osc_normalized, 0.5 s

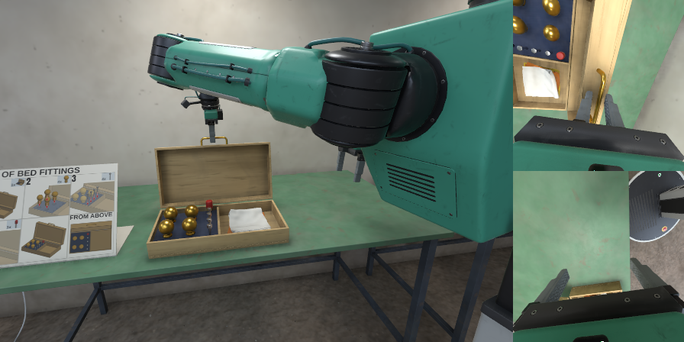R 448 -104 211, 3 10 -99, -97 23 -1, 110. L 791 285 313, 17 -4 -98, 96 -21 17, 22. Base. Camera -212 520 494, 88 -37 -30, -39 -92 -2

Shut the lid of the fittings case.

[0.000, 0.000, 0.000, 0.000, 0.000, 0.000, -1.00, -0.003, 0.002, 0.002, 0.003, -0.003, 0.000, 0.73, 0.000, 0.000, 0.000]
